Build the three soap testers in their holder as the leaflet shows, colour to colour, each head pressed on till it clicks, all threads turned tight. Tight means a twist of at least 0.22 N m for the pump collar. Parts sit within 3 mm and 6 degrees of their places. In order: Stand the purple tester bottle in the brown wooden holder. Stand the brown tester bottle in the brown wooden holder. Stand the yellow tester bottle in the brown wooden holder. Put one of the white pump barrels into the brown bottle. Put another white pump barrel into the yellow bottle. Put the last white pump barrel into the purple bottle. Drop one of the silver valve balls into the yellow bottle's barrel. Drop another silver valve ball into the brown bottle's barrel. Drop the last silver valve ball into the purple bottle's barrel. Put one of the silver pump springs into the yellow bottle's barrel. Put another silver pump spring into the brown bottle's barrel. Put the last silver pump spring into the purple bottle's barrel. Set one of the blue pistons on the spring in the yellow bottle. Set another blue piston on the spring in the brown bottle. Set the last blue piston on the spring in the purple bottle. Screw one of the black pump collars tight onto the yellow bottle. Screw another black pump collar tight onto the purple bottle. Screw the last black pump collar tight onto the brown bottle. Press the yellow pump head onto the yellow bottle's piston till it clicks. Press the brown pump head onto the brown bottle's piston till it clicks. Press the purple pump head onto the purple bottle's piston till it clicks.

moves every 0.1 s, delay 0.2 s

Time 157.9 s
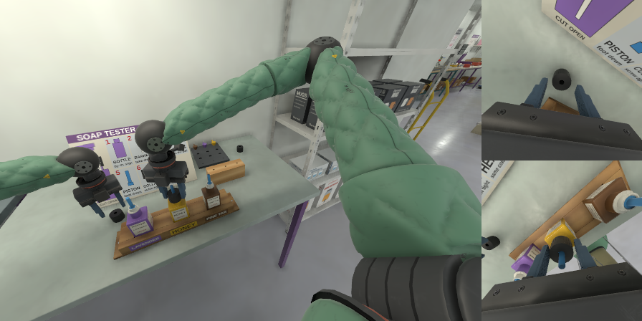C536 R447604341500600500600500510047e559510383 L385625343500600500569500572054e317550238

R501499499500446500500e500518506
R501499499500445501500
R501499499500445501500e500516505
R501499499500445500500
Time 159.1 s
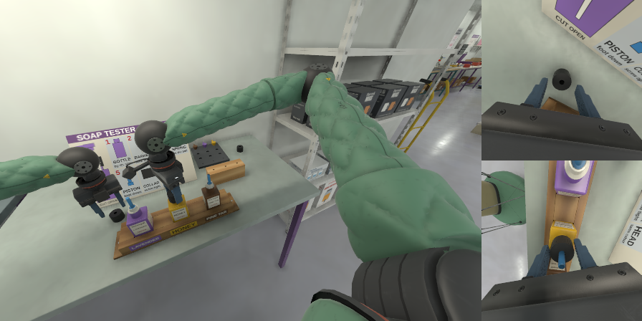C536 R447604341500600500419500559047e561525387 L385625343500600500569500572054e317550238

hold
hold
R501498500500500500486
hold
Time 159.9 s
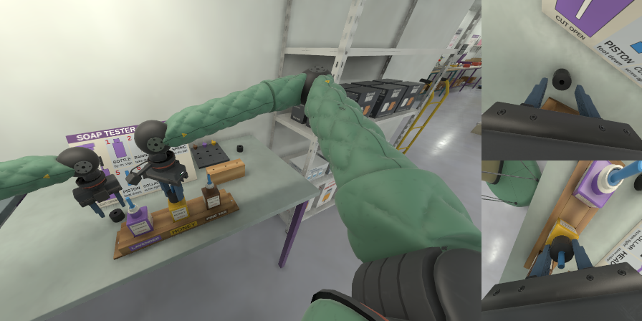C536 R447604341500600500406500533039e561526388 L385625343500600500569500572054e317549238

R501499499500543501500e498496499
R501499499500554501500
R501499499500556500500e498493499
R502499500500556500500
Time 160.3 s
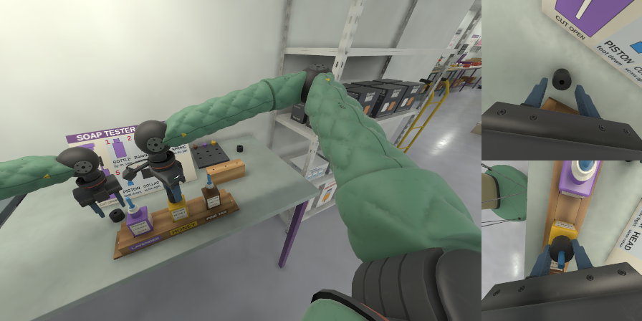C536 R447604341500600500427500568039e561525387 L385625343500600500569500572054e317550238

R502499500500555500500e498493498
R502499500500556500500
R502499500500556500500e496490497
R502499500500556500500
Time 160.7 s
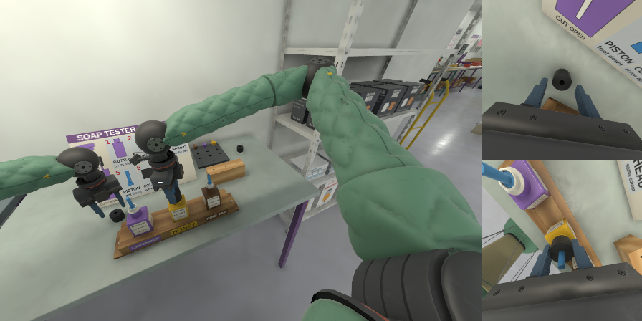C536 R447604341500600500499500600039e561520386 L385625343500600500569500572054e317549238

R502499500501556500500
R502499500501557499500e493491497
R502499500500557499500
R502499500500556499500e494488496
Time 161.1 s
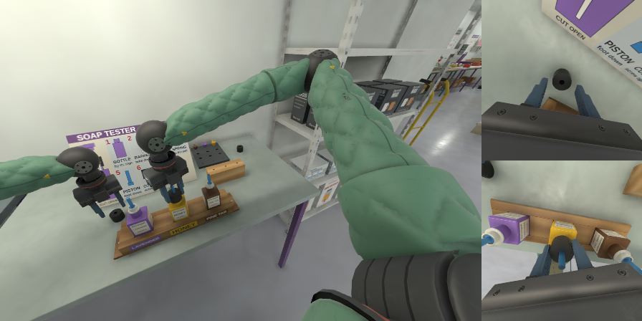C536 R447604341499600500572501569039e561516385 L385625343500600500569500572054e317550239

R502499499501555500500
R502499499501556499500
R502499500500557499500e493488496
R502499500500556500500
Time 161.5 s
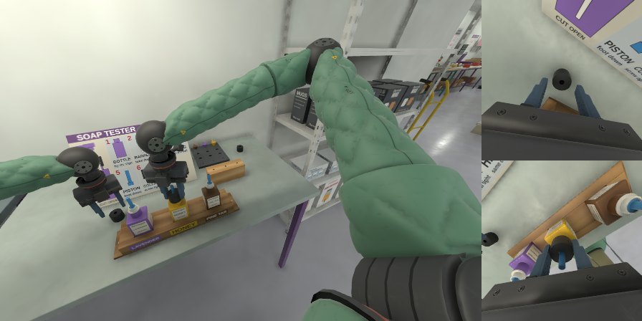C536 R447604341499600500600501494039e560510383 L385625343500600500569500572054e317549239

R502499499500553500500
R502499499500533499500
R502499499500512499500
hold
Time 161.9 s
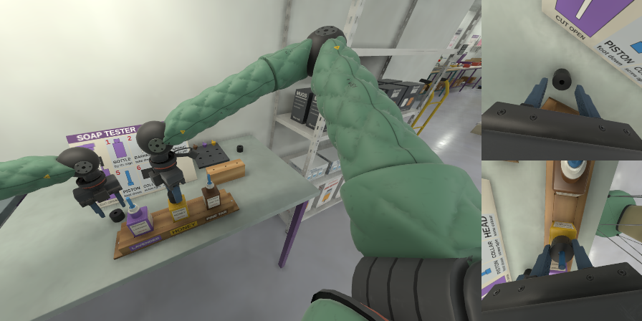C536 R447604341499600500568501427039e559504380 L385625343500600500569500572054e317550239

hold
R502499499500500500510
R502499499500500500508
hold
hold
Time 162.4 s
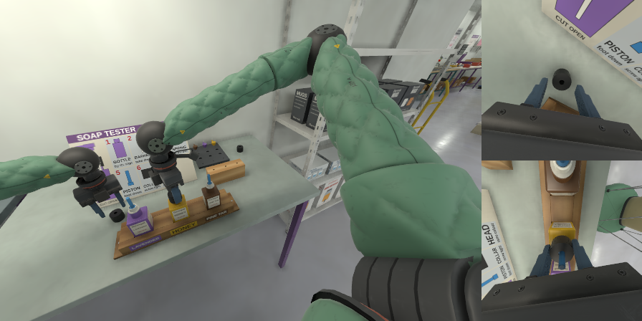C536 R447604341499600500565501424039e558503380 L385625343500600500569500572054e317550239

R501498500500496499500
R501498500500479500500e497508503
R501499500500460500500
R501499500500449500500
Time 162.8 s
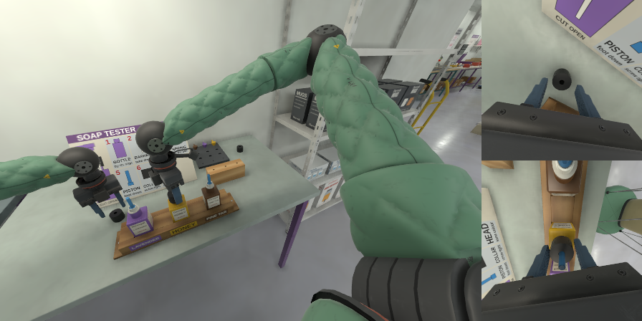C536 R447604341500600500569500427047e558503380 L385625343500600500569500572054e317550239

R501499500500447500500e500520508
R501499499500448500500
R501499499500448500500e500518507
R501499499500447500500
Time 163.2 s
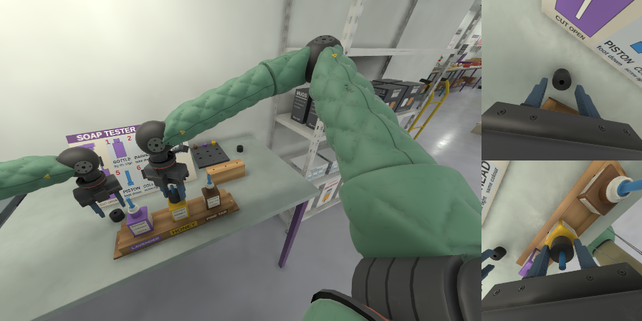C536 R447604341500600500600500491047e559508382 L385625343500600500569500572054e317550238

R501498500500447501500e500516505
R501499499500448501500
R501499499500447500500
R501499499500447500500e498516505
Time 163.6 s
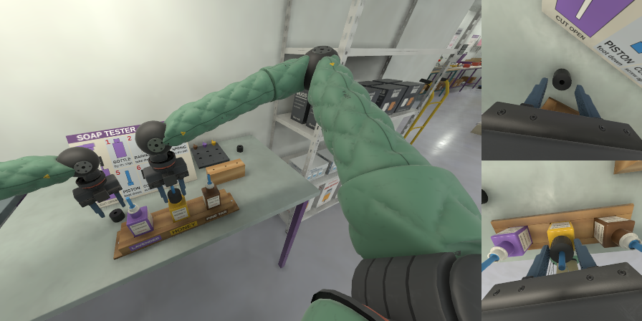C536 R447604341500600500584500555047e560514384 L385625343500600500569500572054e317550238

R501499499500446500500
R501498499500447500500e499514504
R501499499500448500500
R501499499500447500500e499513504
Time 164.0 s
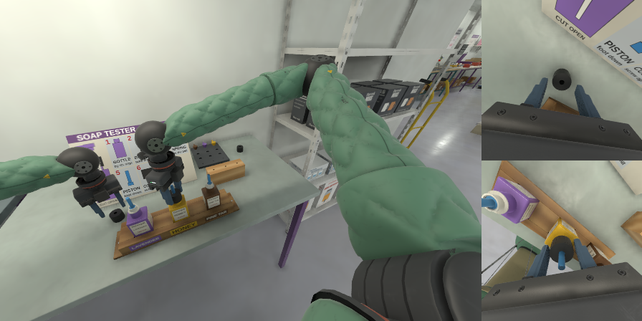C536 R447604341500600500521500598047e561519386 L385625343500600500569500572054e317550238

R502499499500447500500
R502499499500447500500
R502499499500447500500e500514504
R502499500500448500500
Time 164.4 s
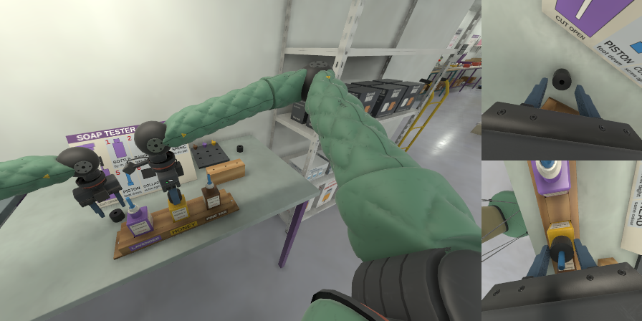C536 R447604341500600500440500580047e561523387 L385625343500600500569500572054e317549238

R501498499499451500500e500511503
R501499499499469500500
R501498499500487500500
hold
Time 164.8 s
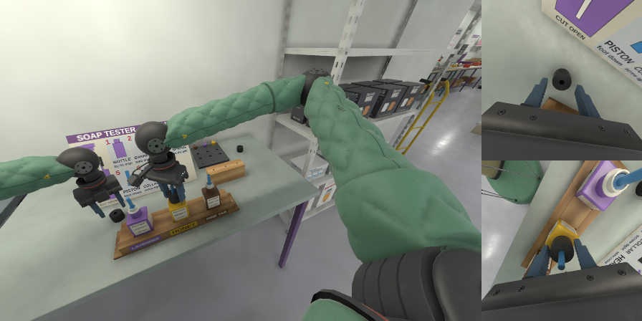C536 R447604341500600500402500520047e561528388 L385625343500600500569500572054e316550238

hold
R502499500500501500486
hold
hold
hold
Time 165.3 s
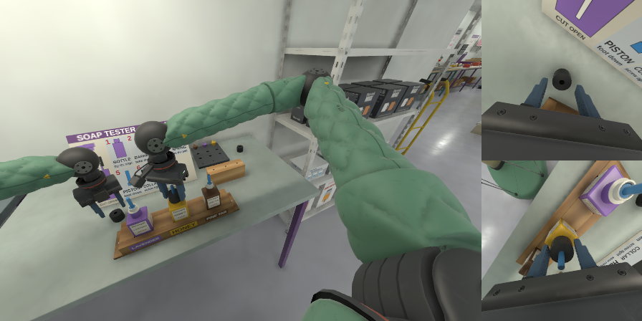C536 R447604341501600500401501516047e561528388 L385625343500600500569500572054e317550238

R501499499500504501500
R501499499500523501492
R501499499500543500500e497496499
R501499499500553500500
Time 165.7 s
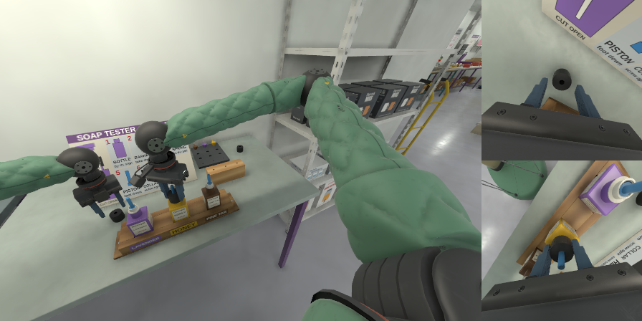C536 R447604341500600500402500518039e562528388 L385625343500600500569500572054e317550238

R501499499500555500500e496493498
R501499500500555500500
R501499500500555500500e498493499
R501499500500557500500
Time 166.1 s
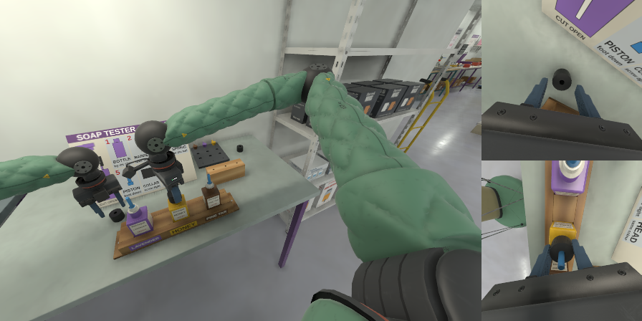C536 R447604341500600500430500571039e561524387 L385625343500600500569500572054e317549238

R501499500501557500500e496491498
R502499500500555500500
R502499500500556500500e496490497
R502499500500556499500
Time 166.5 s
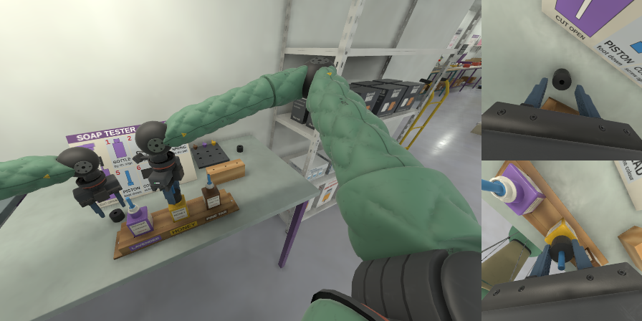C536 R447604341500600500512500599039e561520386 L385625343500600500569500572054e317550238

R502499499501557499500
R502499499501556499500e494490497
R502499500500555499500
R502499500500557499500e493488496
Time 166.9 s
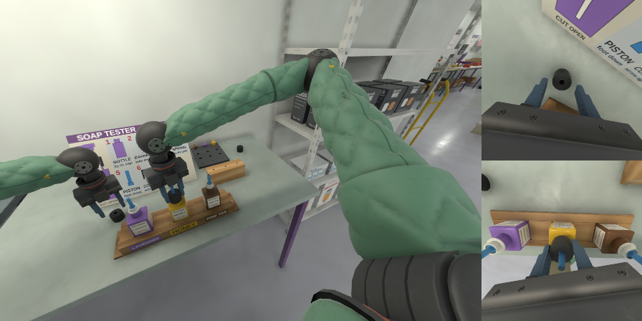C536 R447605341499600500581501558039e560515384 L385625343500600500569500572054e317550238

R502499499500556499500
R502499499500556499500
R502499499500552500500e494489496
R502499499500533500500
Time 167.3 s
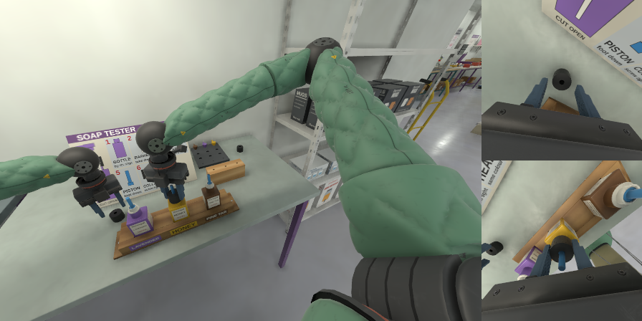C536 R447605341500600500598500481039e559509382 L385625343500600500569500572054e317550239

hold
hold
hold
R502499499500503500511 L501507500
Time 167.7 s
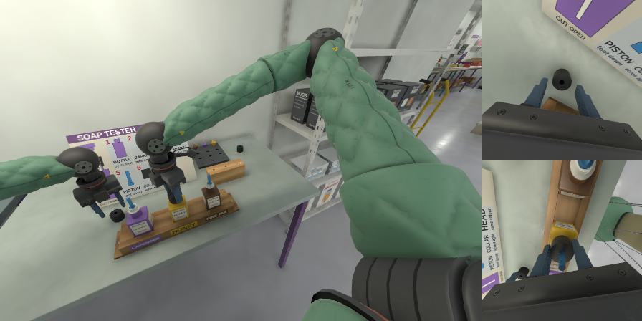C536 R447605341500600501579500438039e558505381 L385625343500600500569500572054e317550239

L501516500
L501521499
L502519499
L502511500
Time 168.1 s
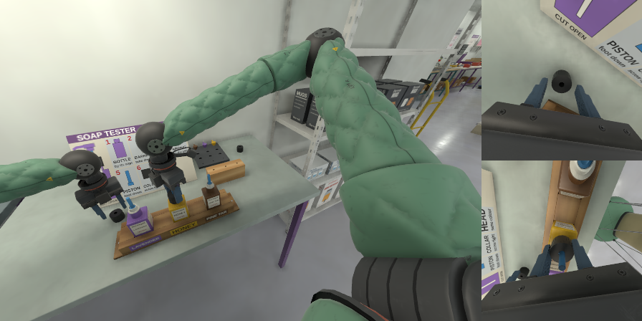C536 R447605341500600501578500438039e558505380 L385629343500600500569500572054e317551239

hold
hold
L501498499500500500479
hold
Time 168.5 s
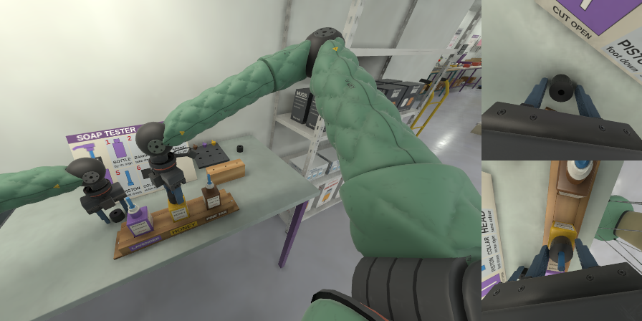C536 R447605341500600500577500436050e558504380 L385634343500600500569500572054e317554240

hold
hold
hold
L501498499500500500492
